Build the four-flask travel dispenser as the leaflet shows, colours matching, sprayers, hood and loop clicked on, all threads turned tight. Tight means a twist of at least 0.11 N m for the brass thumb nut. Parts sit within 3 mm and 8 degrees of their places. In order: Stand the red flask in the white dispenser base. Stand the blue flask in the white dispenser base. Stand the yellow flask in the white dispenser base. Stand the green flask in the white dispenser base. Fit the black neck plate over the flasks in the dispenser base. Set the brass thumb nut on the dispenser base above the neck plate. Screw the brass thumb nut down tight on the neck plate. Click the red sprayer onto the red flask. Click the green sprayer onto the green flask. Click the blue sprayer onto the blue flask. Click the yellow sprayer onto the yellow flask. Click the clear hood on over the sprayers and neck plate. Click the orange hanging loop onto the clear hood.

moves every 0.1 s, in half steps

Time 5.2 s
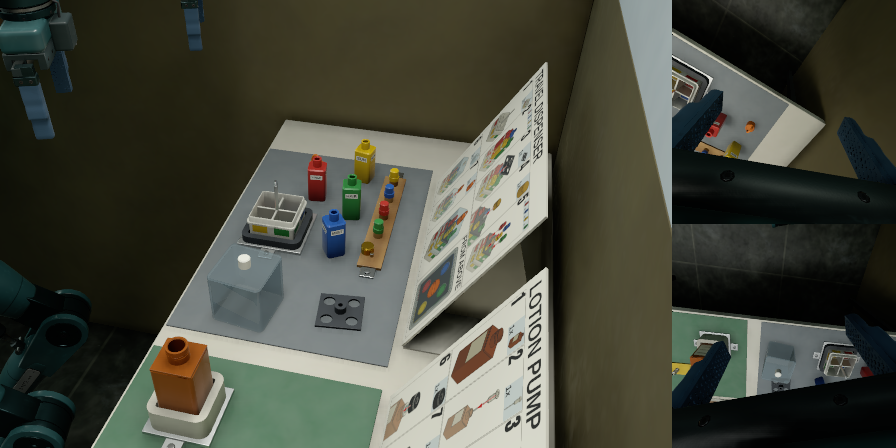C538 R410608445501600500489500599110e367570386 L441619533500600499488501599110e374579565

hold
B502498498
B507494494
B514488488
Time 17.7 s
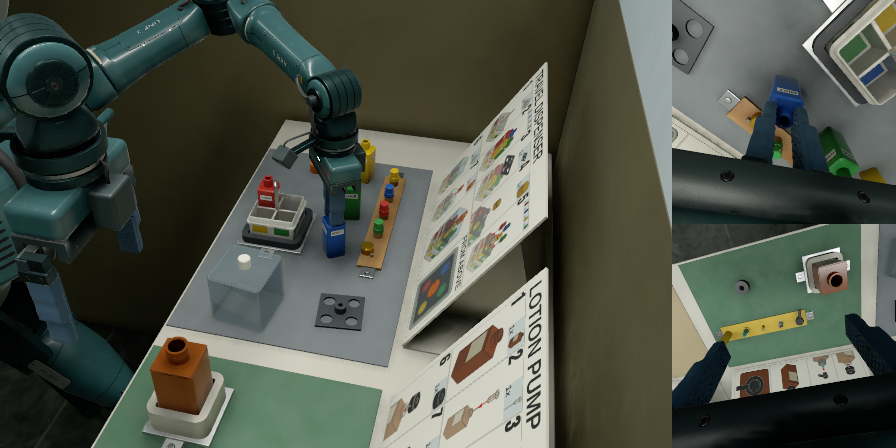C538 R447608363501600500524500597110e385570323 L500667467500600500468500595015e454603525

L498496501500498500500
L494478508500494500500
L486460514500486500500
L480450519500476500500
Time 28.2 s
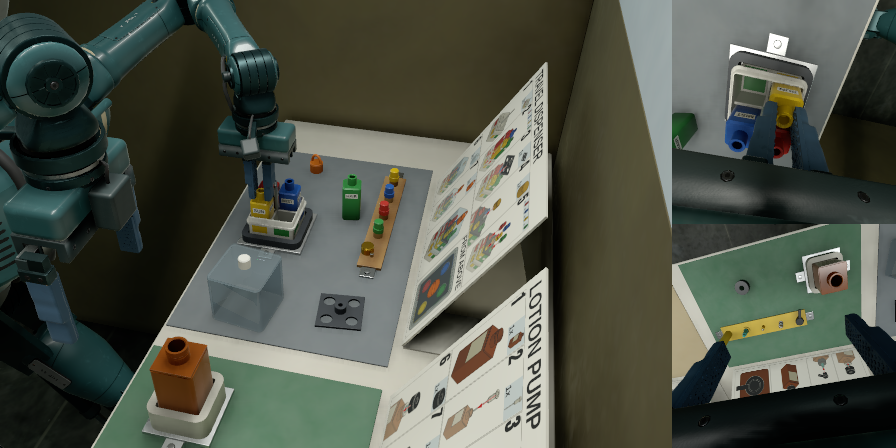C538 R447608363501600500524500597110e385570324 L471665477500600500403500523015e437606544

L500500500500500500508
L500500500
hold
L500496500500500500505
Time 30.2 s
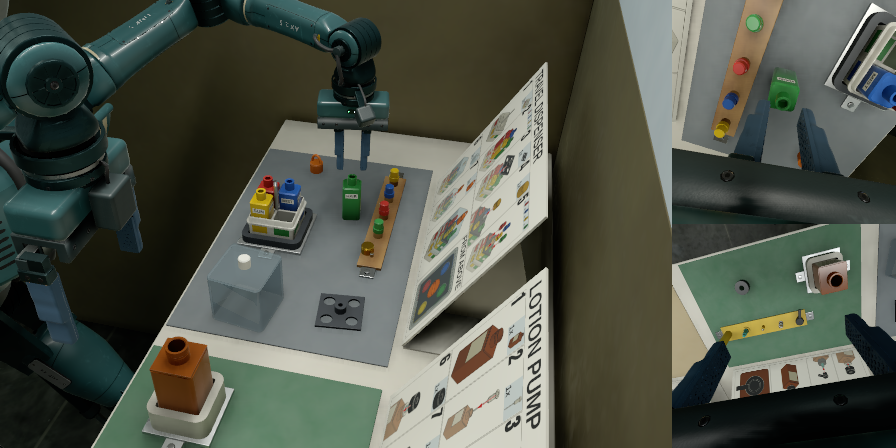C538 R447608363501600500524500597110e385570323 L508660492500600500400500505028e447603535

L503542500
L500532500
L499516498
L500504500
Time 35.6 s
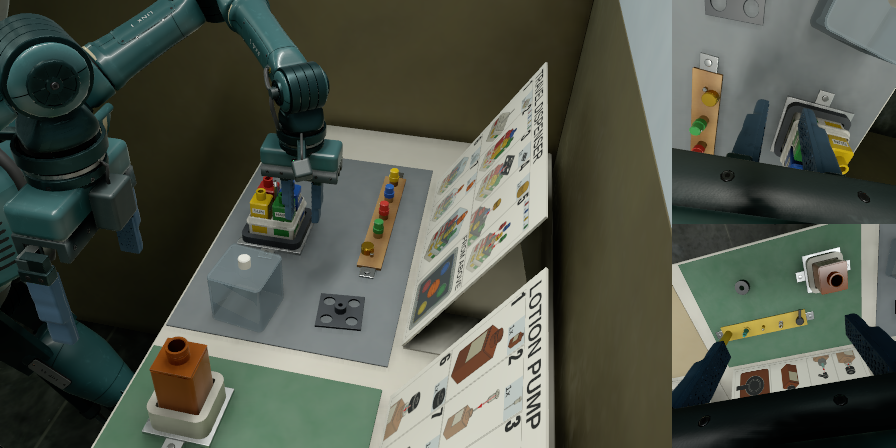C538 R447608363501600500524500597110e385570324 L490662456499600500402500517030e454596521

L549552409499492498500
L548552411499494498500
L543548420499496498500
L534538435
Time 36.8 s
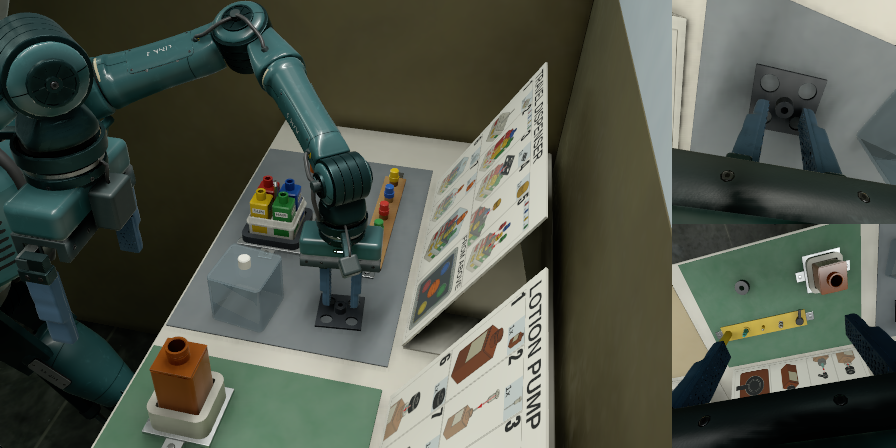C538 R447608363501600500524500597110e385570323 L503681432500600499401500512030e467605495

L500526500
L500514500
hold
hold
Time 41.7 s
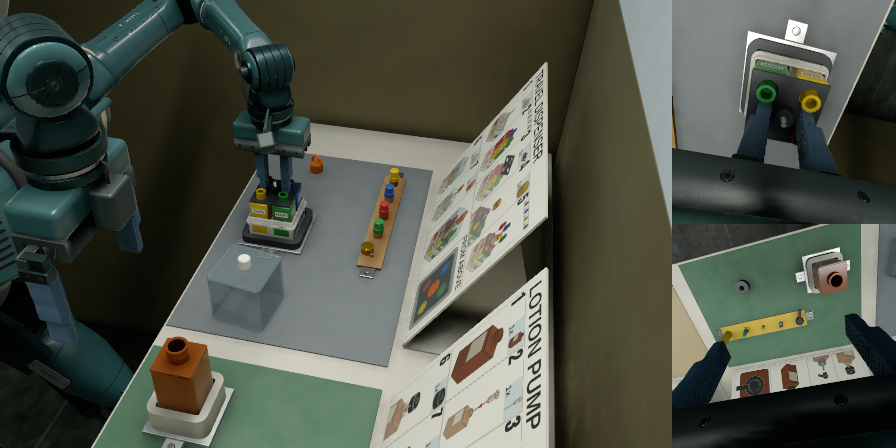C538 R447608363501600500524500597110e385570323 L477664481500600500403500523025e437606544

L502470499500498500500
L513456494500492500500
L537458485500482500500
L556478477500472500500
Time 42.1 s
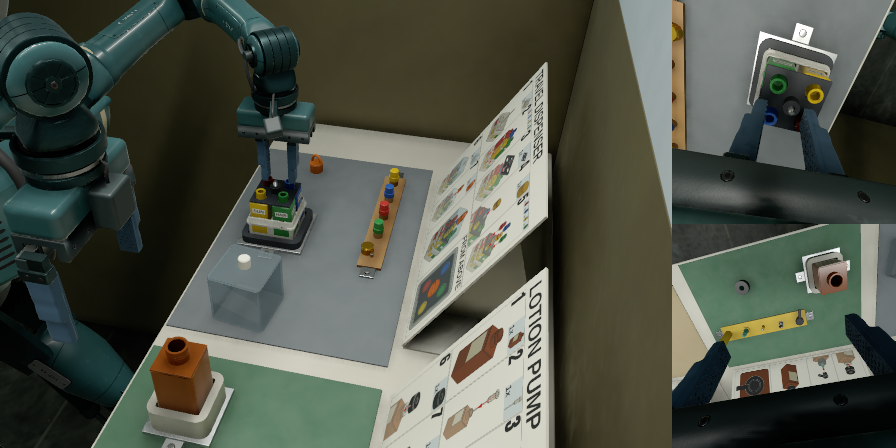C538 R446608363501600500524500597110e385570323 L480656479500600500401500517033e439602542

L563508473500466500500
L560532476500464500500e538486458
L557540478500464500500
L556538477499464498500
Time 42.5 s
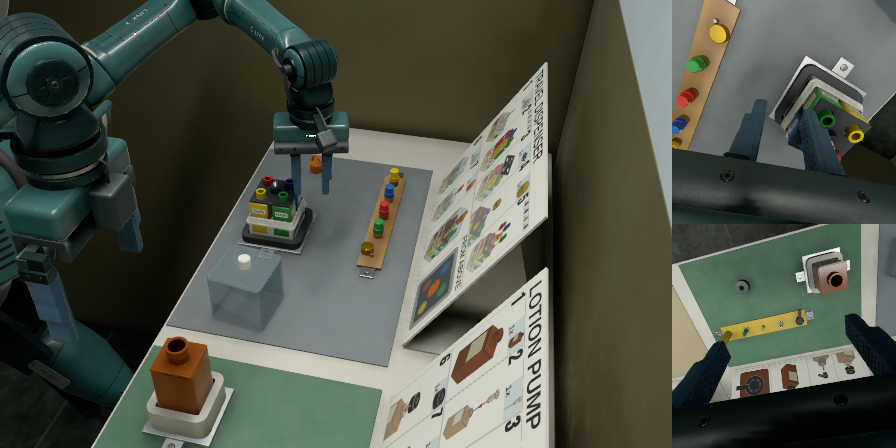C538 R447608363501600500524500597110e385570323 L493661474499600500400499491033e447599533

L556540477499466498500
L560542476502466499500
L565544475502466499500
L562542474499468498500
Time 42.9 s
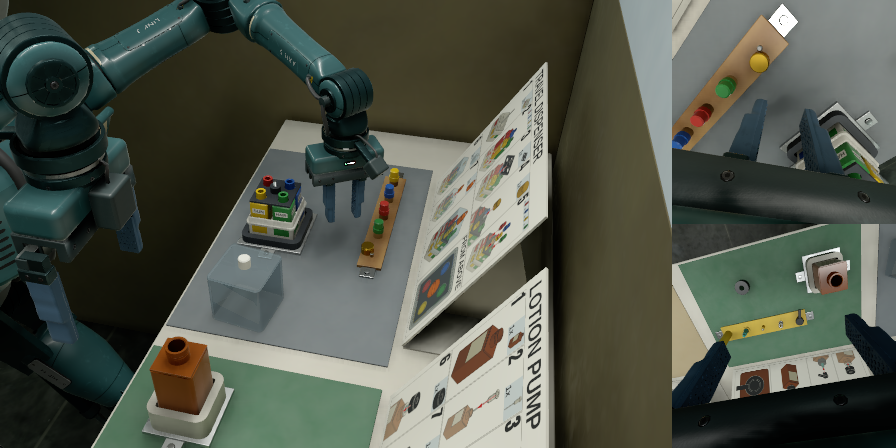C538 R447608363501600500524500597110e385570323 L506670469500600500406500466033e456601522

L553536479499476498500
L537524485499486498500
L518512493
Le501494494
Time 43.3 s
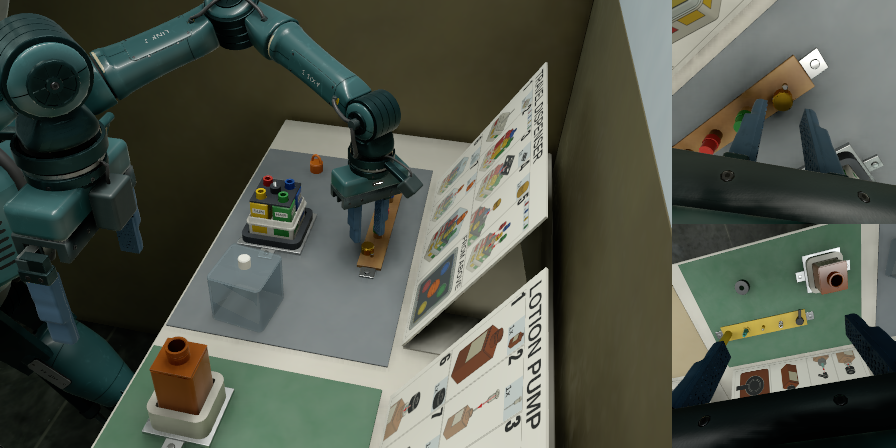C538 R447608363501600500524500597110e385570323 L514675465500600500411500455033e460604516

hold
hold
hold
L500518500
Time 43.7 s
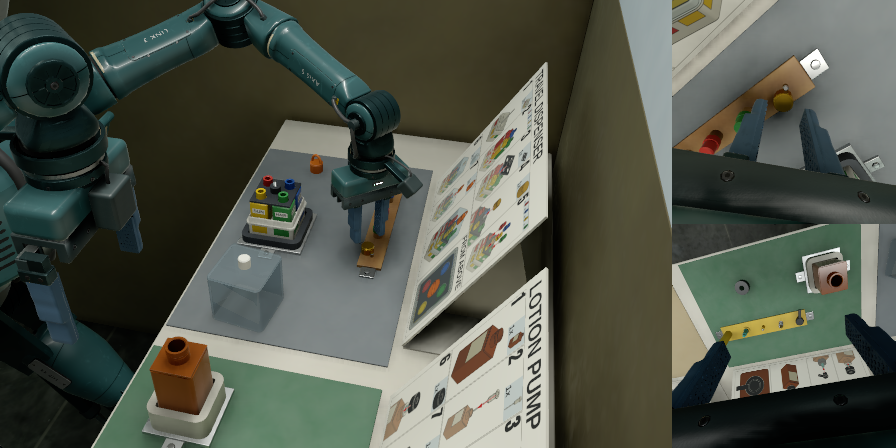C538 R447608363501600500524500597110e385570323 L514675465500600499411500455033e460603515

L502534499
L502538499
L502530499
L500516500
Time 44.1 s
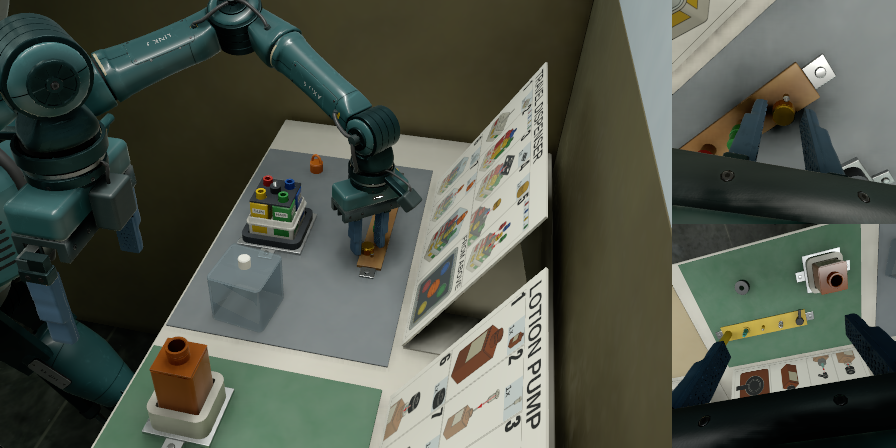C538 R447608363501600500524500597110e385570323 L514682465500600499411500455033e461606515

hold
hold
L500500500500500500477
hold
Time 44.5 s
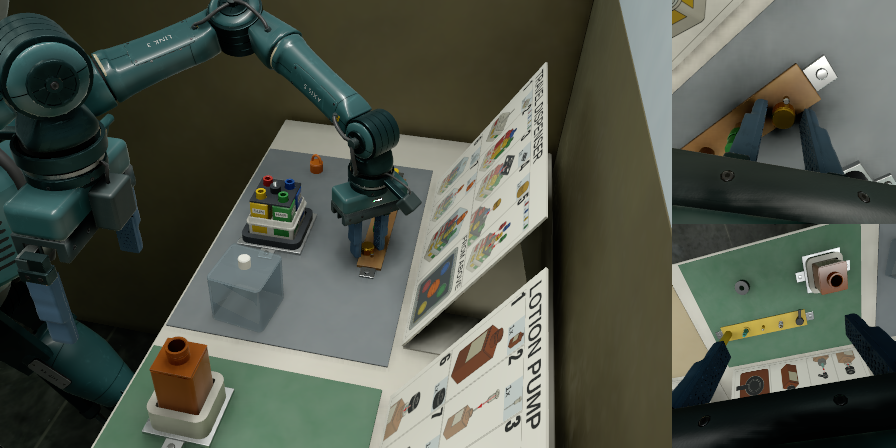C538 R447608363501600500524500597110e385570323 L514683465500600499411500455028e462607515

hold
hold
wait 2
L500496500
L498478501
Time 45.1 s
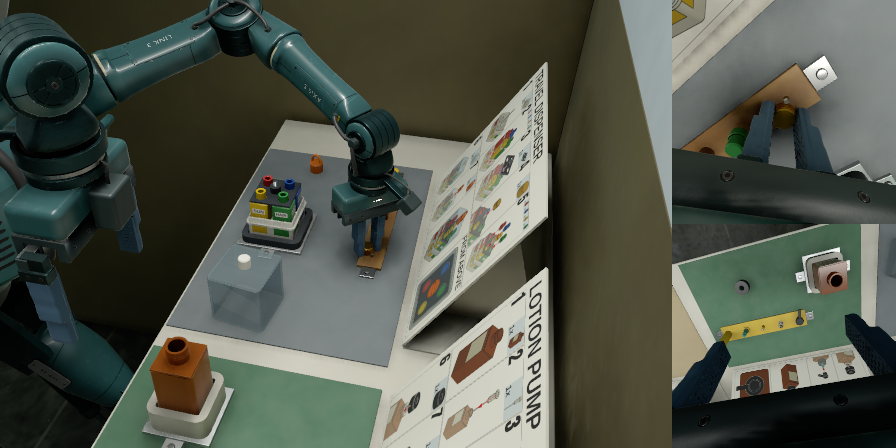C538 R447608363501600500524500597110e385570323 L514683465500600500411500455020e462607515

L494456502500498500500
L473440512500490500500
L448434522500482500500
L429438531500476500500e454482564
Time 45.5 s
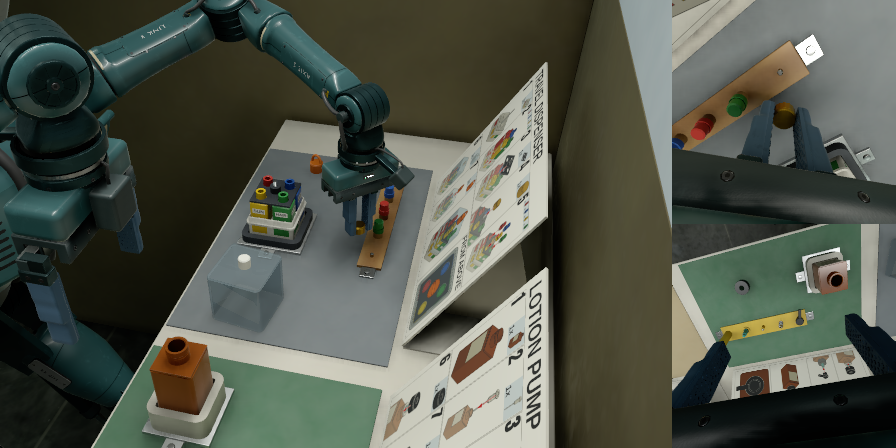C538 R447608363501600500524500597110e385570323 L509671468501600499414500449020e457601521

L420442533501472502500e451492567
L420446533501470502500e449492561
L420446533501468502500e447492558
L419448534501470502500e445494553
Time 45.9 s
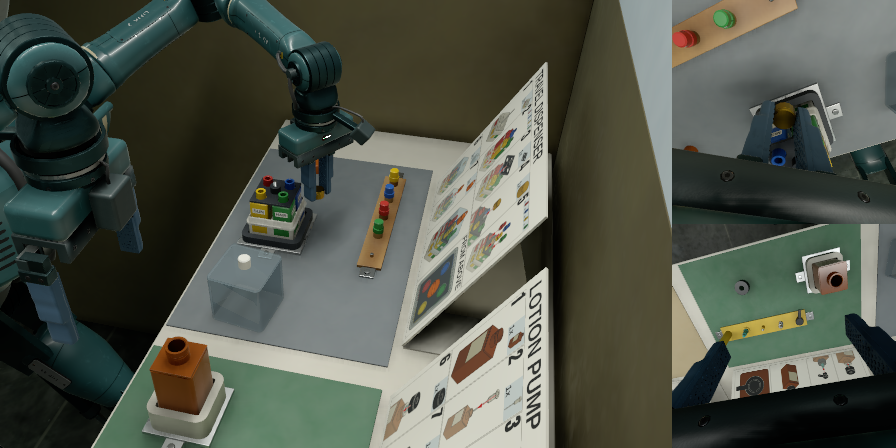C538 R447608363501600500524500597110e385570323 L492659474501600500427501432020e446600534

L420452533501474502500e447500549
L432466528500482503500e455506540
L451480520500488503500
L475492511
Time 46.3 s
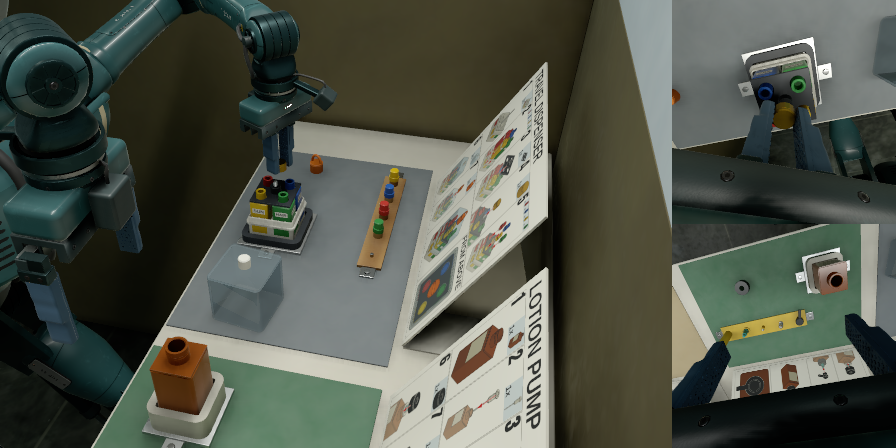C538 R447608363501600500524500597110e385570323 L478652480500600500437500422020e436601543

L490498503
hold
L500500500
L502502499
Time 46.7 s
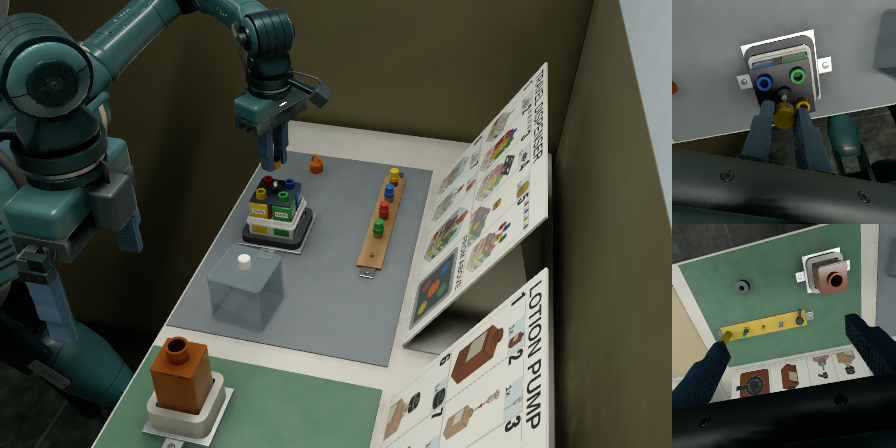C538 R447608363501600500524500597110e385570324 L477651481500600500438500422020e436601543

L502514499
L500526500
L498530501
L500524500
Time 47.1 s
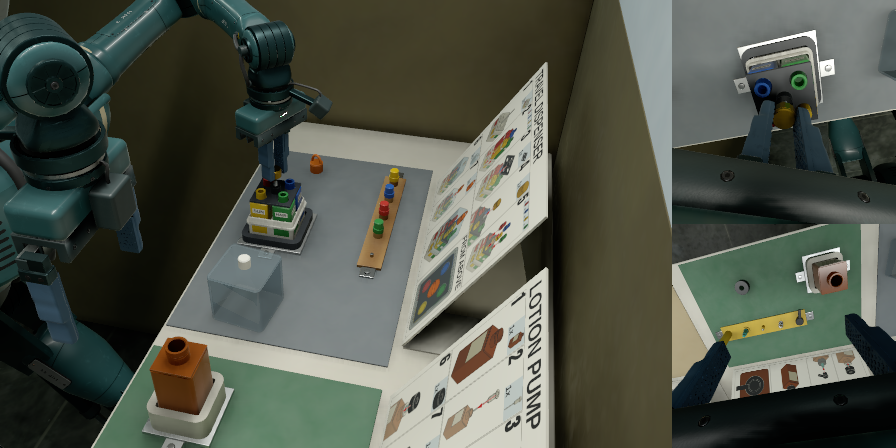C538 R447608363501600500524500597110e385570324 L477656481500600500438500422020e436602544

L500518500
L500516500
L500510500
hold
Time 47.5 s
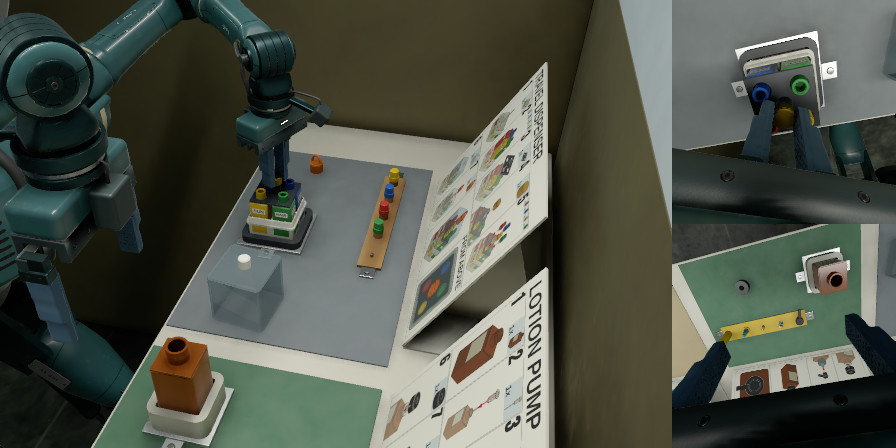C538 R447608363501600500524500597110e385570324 L477659481500600500438500422020e436604544

L500502500
hold
L500502500
L500502500500506500500
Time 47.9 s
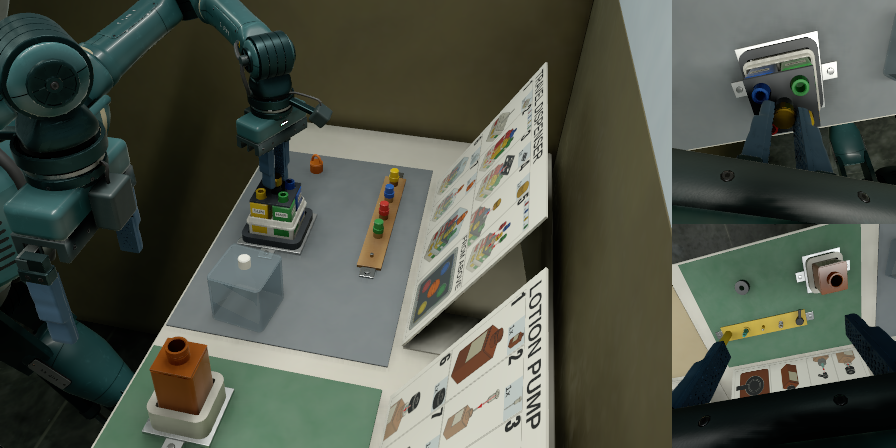C538 R447608363501600500524500597110e385570324 L477660481500600500437500422020e436604544

L500500500500544500500
L500500500500588500500e500504503
L499500498500608500500
L499498498500610500500
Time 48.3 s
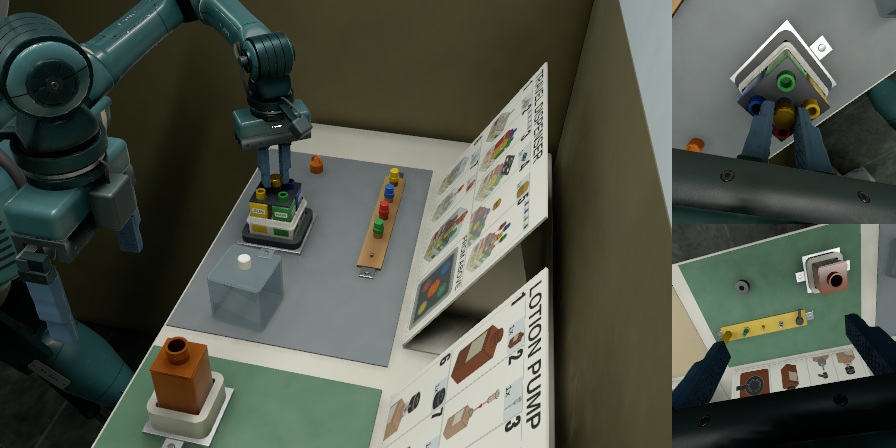C538 R447608363501600500524500597110e385570324 L477660480500600500404500473020e437605544

L500500500500610500500e501506502
L500500500500612500500
L500500500500612500500
L500500500500612500500e500502500
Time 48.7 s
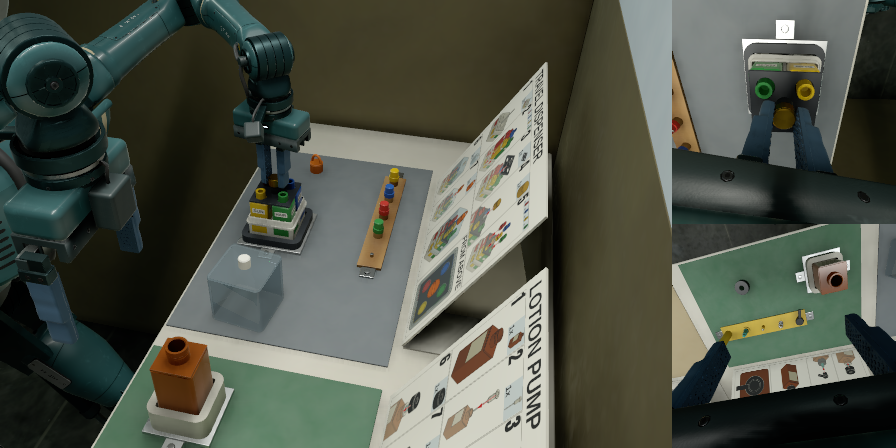C538 R447608363501600500524500597110e385570323 L477660481500600500415500552020e437607545

L500500500500612500500
L500498500500612500500
L500500500500612500500
L500500500500612500500e500502500
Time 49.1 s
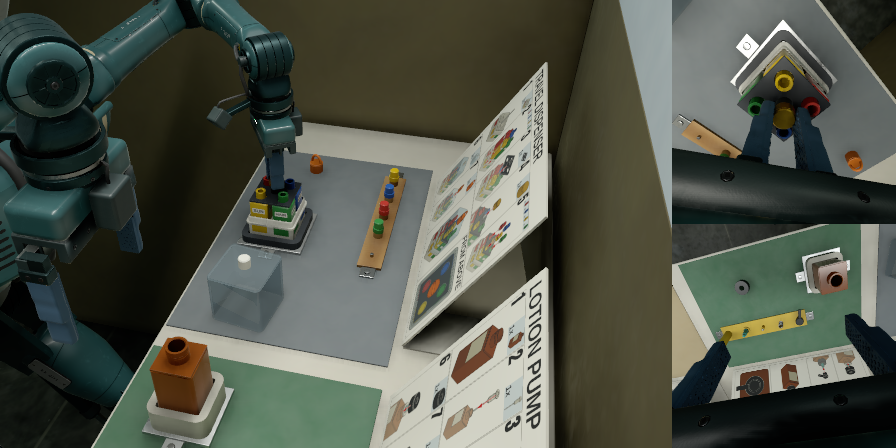C538 R447608363501600500524500597110e385570323 L477660481500600500480500598020e437608545

L500498500500612500500
L500498500500610500500
L500500500500610500500
L500500500500604500500e502502499
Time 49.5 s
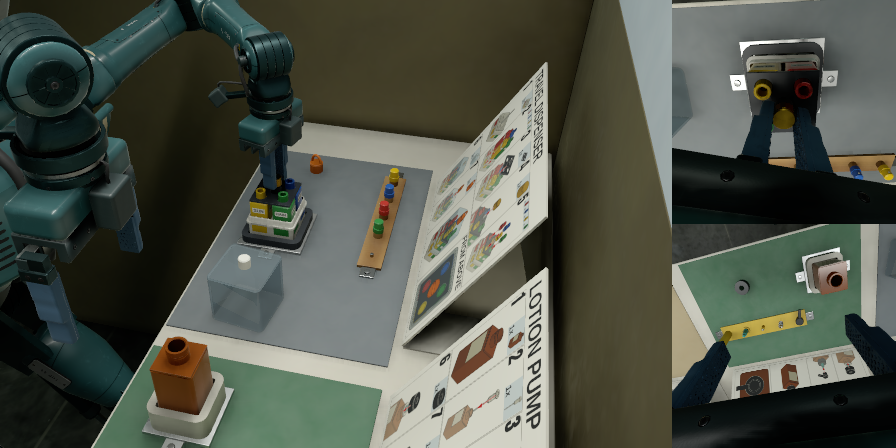C538 R447608363501600500524500597110e385570324 L477660481500600500557500582020e438609545

L500500500500566500500
L500498500500526500500
hold
hold
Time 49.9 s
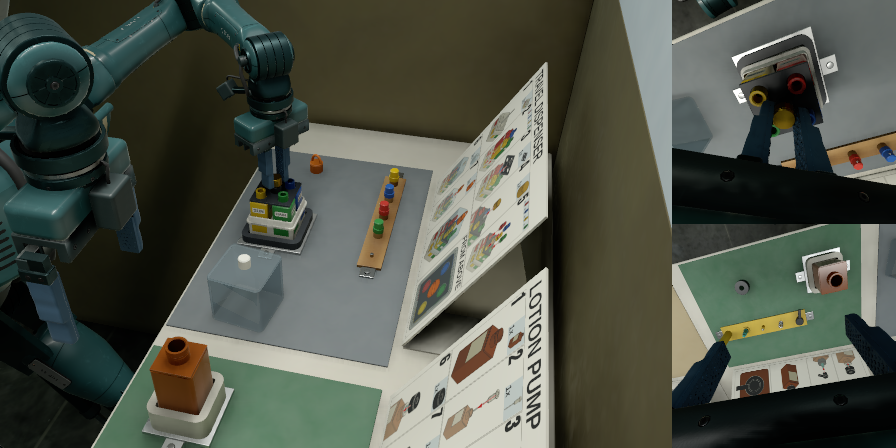C538 R447608363501600500524500597110e385570324 L477660481500600500572500569020e438609545

L499500498500500500510
L500500500500500500508
hold
L500500500
